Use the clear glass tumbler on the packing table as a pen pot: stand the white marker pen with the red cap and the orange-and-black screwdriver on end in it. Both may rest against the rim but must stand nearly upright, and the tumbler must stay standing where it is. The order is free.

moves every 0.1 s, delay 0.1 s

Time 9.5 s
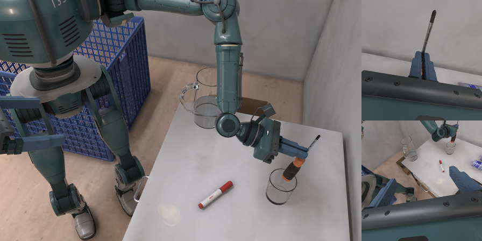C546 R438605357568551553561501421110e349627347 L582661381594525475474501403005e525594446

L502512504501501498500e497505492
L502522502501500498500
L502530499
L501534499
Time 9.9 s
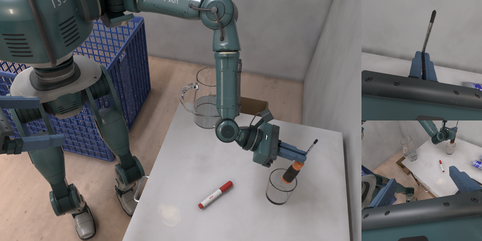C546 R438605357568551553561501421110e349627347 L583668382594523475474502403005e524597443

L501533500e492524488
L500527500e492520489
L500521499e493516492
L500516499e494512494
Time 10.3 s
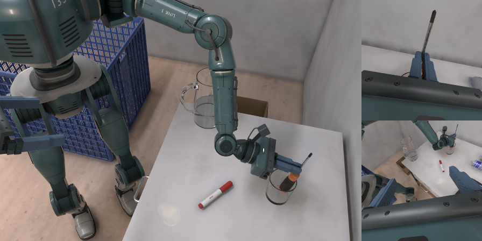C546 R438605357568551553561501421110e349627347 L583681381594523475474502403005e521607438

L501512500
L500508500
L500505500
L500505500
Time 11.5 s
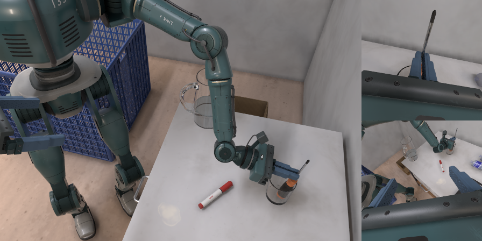C546 R438605357568551553561501421110e349627347 L584687381594523475474502403005e519613436

hold
hold
L500500500500500500525
hold
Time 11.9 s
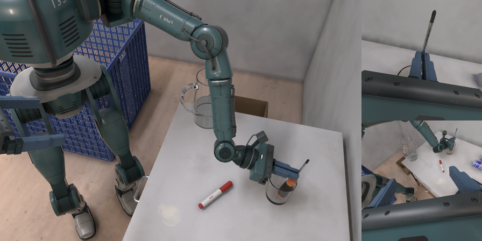C546 R438605357568551553561501421110e349627347 L583687382594523475474502403005e519613436

hold
hold
hold
hold
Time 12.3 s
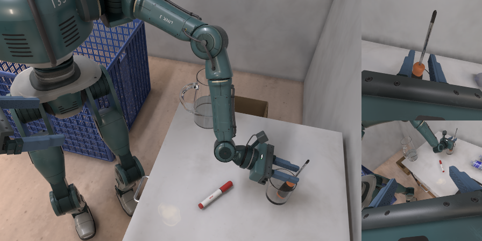C546 R438605357568551553561501421110e349627347 L583687382594523475474502403030e519613436

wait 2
L493498502
L486496504500500502500
L479493506497500508500
L474491508492501515503e514470517
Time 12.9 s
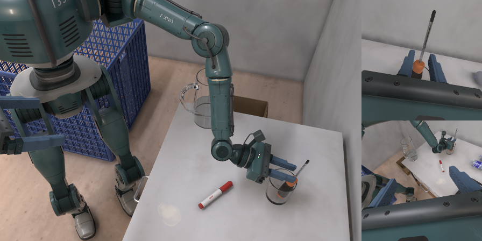C546 R438605357568551553561501421110e349627347 L580686382594524475474502403030e520611437

L475493509489501522500e518471530
L478498509488499528503e521483548
L481501507487497531500e519497555
L481503506488496531503e513504551
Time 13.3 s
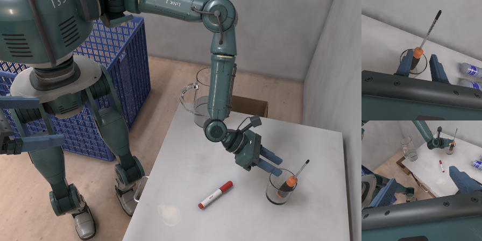C546 R438605357568551553561501421110e349627347 L570684386583547470477480405036e527601450

L480505507490495532500e508506543
L479507509491494532503
L478512510493492531500
L477514509494491531500
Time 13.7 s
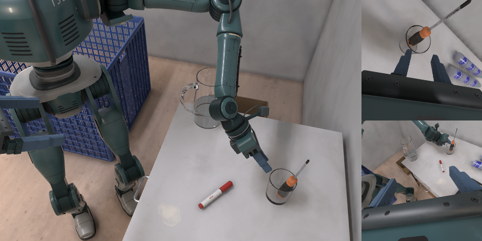C546 R438605357568551553561501421110e348627347 L561686389557575466499459409042e531602468

L476518510497490531500
L475520510499489531500
L475522509501488532500
L476523508502488531503
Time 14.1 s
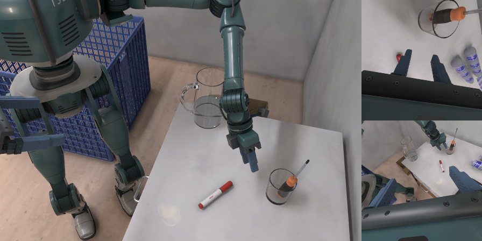C546 R438605357568551553561501421110e348627347 L551693393524591467532460414042e531602473

L477523506503488529500
L480523504504489526500
L485519501504493518500
L490515499502496510500
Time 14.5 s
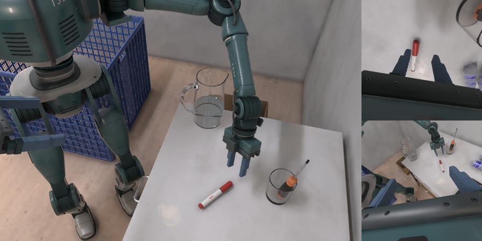C546 R438605357568551553561501421110e348627347 L542703395490595471559482421045e530608470

L495508499
L498504500500500502500
hold
L500500500
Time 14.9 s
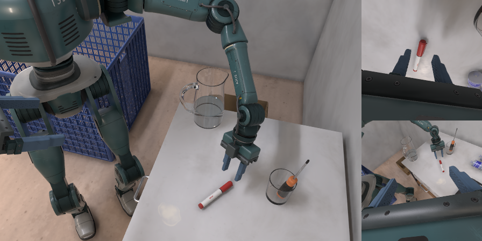C546 R438605357568551553561501421110e348627347 L540707395482594472563489423045e529612467

hold
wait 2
L501500499
hold
hold
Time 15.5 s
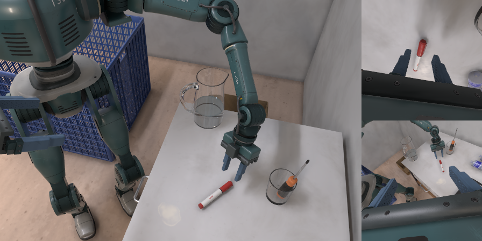C546 R438605357568551553561501421110e348627347 L540707395482594472563489423045e529612467

hold
L499506499
L498512497500500500496
L497519495
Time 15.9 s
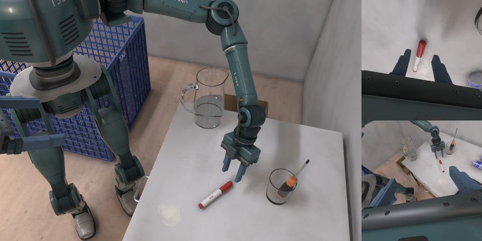C546 R438605357568551553561501421110e348627347 L539709394482594472563489423044e529612467

L497521493500499500492e496510485
L497519495
L498513496
L498510498
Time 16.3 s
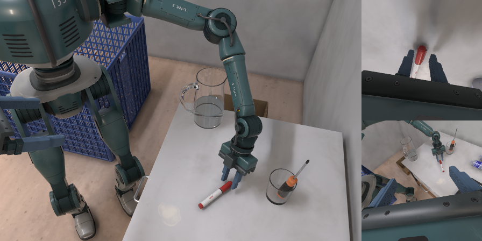C546 R438605357568551553561501421110e349627347 L538717392482594472564490424033e527617461

L499507498
hold
hold
hold
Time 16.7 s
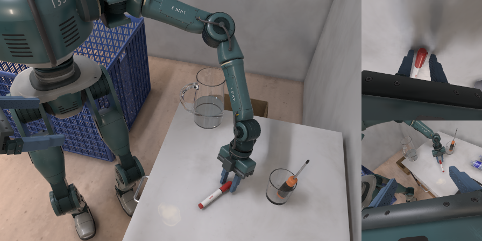C546 R438605357568551553561501421110e349627347 L538719391482594472564490424033e526619460

L501500500500500500467
hold
hold
hold
hold
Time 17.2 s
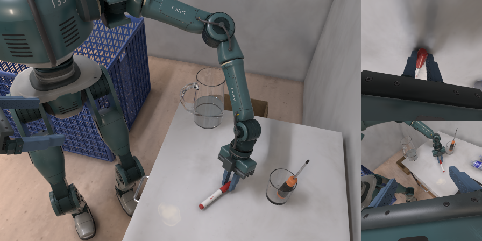C546 R438605357568551553561501421110e349627347 L538719391482594472564489423019e526619460

hold
L500496500
L500490500500501499500
L505481497497504497500
L511471492492511493500
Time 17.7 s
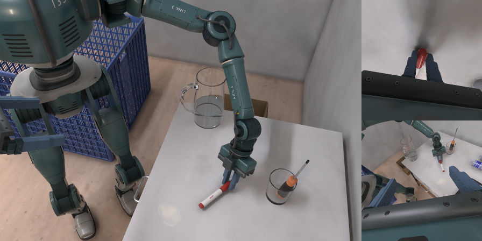C546 R438605357568551553561501421110e349627347 L538717391483595472563489423019e527618460

L519465488488517489500
L524463485485520486500
L527464484484521483500
L529464486485521481500
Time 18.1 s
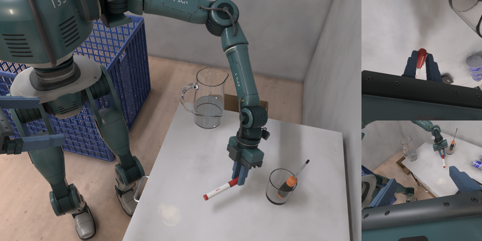C546 R438605357568551553561501421110e349627347 L545703387489591461542468415019e529612466

L532464488486521480500
L534464490486520479500
L534466493487519478500
L534466495488519476500
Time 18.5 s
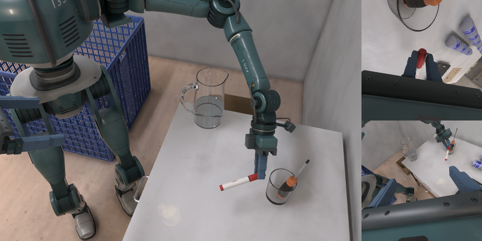C546 R438605357568551553561501421110e349627347 L559688382501583444502444417019e530609473

L533468498489518475500
L532470501489517474500
L530472503490516473500
L527474505491515472500
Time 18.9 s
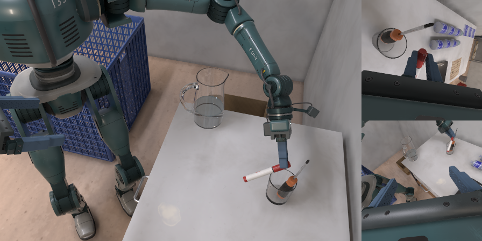C546 R438605357568551553561501421110e349627347 L573674381512571430459439432019e530609479

L521478506492514472500
L515483508493513471500
L509487508493511471500
L502492507494509473500
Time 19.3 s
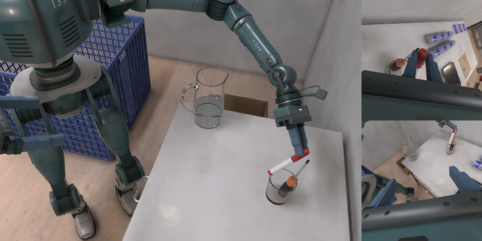C546 R438605357568551553561501421110e349627347 L582664384523555420425458450019e529611486

L498497506496507478500
L497501504498505485500
L499503502499503492500
L499502500499501497500
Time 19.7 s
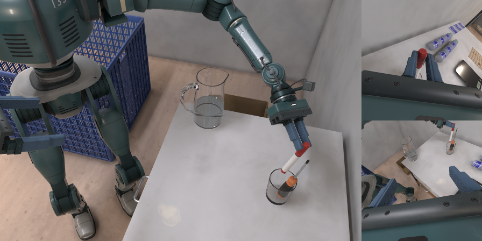C546 R438605357568551553561501421110e349627347 L582662386530542414410482460019e527615492

hold
hold
L500500500
L500503501500500499500
L500508503501500499500
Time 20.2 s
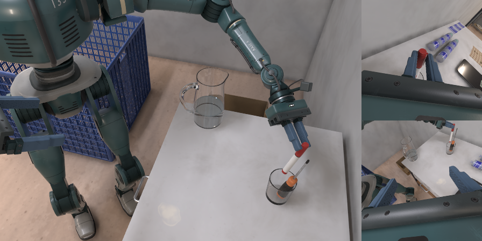C546 R438605357568551553561501421110e349627347 L582663386530541414409484461019e526617493

L500518503501500499500
L500527502
L500534501
L500534501
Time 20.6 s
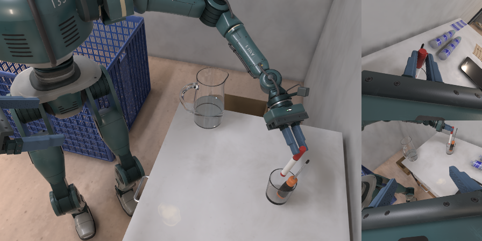C546 R438605357568551553561501421110e349627347 L582670387530541414409486461019e525622492

L500529501
L500523501
L500518501
L500514500
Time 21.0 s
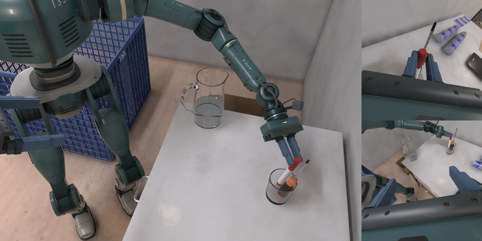C546 R438605357568551553561501421110e349627347 L582682387530541414409486461019e521633489

L500510500
L500506500
L500504500
L500504500
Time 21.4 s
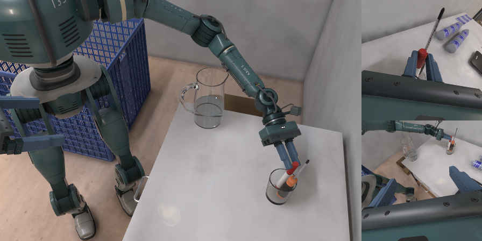C546 R438605357568551553561501421110e349627347 L582687388530541414409486461019e520636487

L500503500
hold
hold
L500500500500500500521
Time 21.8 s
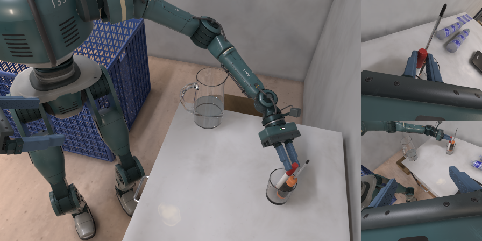C546 R438605357568551553561501421110e349627347 L582688388530541414409486461019e519637486

hold
hold
hold
hold
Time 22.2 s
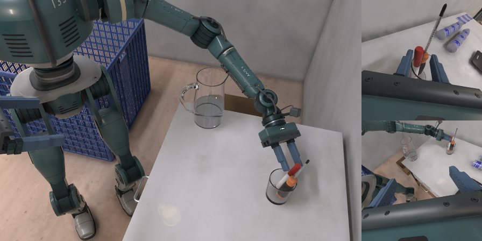C546 R438605357568551553561501421110e349627347 L582688388530541414409486461040e519637486

hold
L499499503
L498496507
L500489516
L502480526500500499503
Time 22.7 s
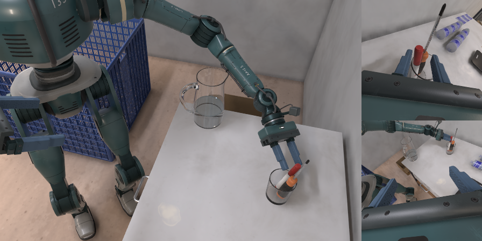C546 R438605357568551553561501421110e349627347 L582687389530541414409486461040e519636488

L505474530500500500515
L508473528
L512473526500500500515
L515472527
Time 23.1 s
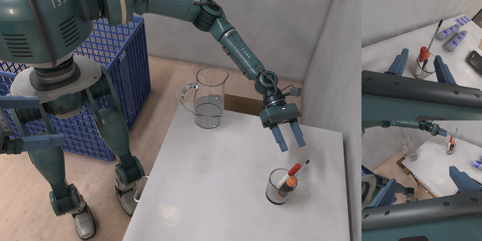C546 R438605357568551553561501421110e349627347 L583678400531541414409486461055e520627500

L517471527499500500510
L518472524e504475510
L516477519e504478506
L513483513e501488504
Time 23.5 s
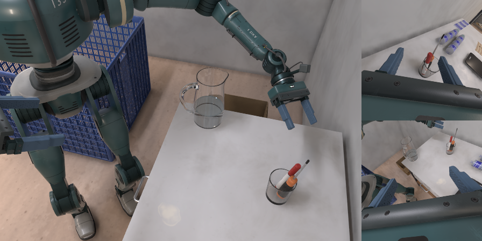C546 R438605357568551553561501421110e349627347 L590666411531541414409486461074e521617506

L507491508e501493502
L503497504e500497501
hold
L500500500
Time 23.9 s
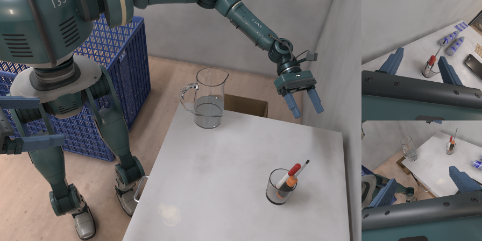C546 R438605357568551553561501421110e349627347 L593661415531541414409486461074e522613508

hold
hold
hold
hold
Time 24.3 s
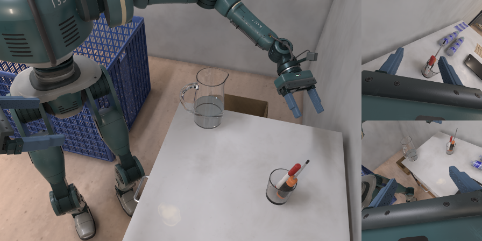C546 R438605357568551553561501421110e349627347 L593661415531541414409486461074e522613508

hold
hold
hold
hold
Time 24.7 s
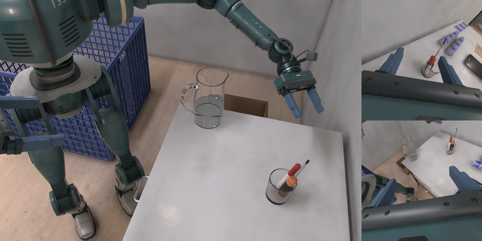C546 R438605357568551553561501421110e349627347 L593661415531541414409486461074e522613508

done
